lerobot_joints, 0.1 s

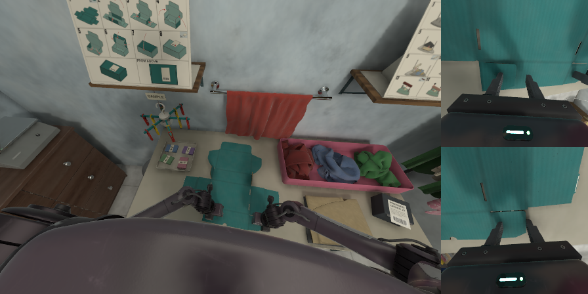R joints 21 45 -78 94 -40 -40 112, 265 -163 15, 0 8 -100, 0 -100 -8, 50. L joints -4 27 -44 92 -42 -50 87, 268 60 27, 0 -25 -97, 0 -97 25, 49. Torso joints 889. Base. Head 10 55. Camera 122 11 850, 56 10 -82, 17 -99 0
{"right_j1.pos": 20.8, "right_j2.pos": 45.4, "right_j3.pos": -77.8, "right_j4.pos": 94.1, "right_j5.pos": -40.2, "right_j6.pos": -39.8, "right_j7.pos": 111.5, "right_grip.pos": 46, "left_j1.pos": -3.8, "left_j2.pos": 27.3, "left_j3.pos": -43.8, "left_j4.pos": 91.8, "left_j5.pos": -42.3, "left_j6.pos": -49.6, "left_j7.pos": 86.8, "left_grip.pos": 45, "t1.pos": 889.3, "forward.pos": 0.0, "left.pos": 0.0, "turn_left.pos": 0.0, "pan.pos": 9.9, "tilt.pos": 55.0}

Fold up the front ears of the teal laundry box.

{"right_j1.pos": 21.0, "right_j2.pos": 45.7, "right_j3.pos": -77.1, "right_j4.pos": 95.5, "right_j5.pos": -41.7, "right_j6.pos": -40.4, "right_j7.pos": 112.7, "right_grip.pos": 45, "left_j1.pos": -3.6, "left_j2.pos": 27.0, "left_j3.pos": -44.2, "left_j4.pos": 90.2, "left_j5.pos": -41.3, "left_j6.pos": -48.3, "left_j7.pos": 85.7, "left_grip.pos": 46, "t1.pos": 888.4, "forward.pos": 0.0, "left.pos": 0.0, "turn_left.pos": 0.0, "pan.pos": 9.8, "tilt.pos": 55.0}
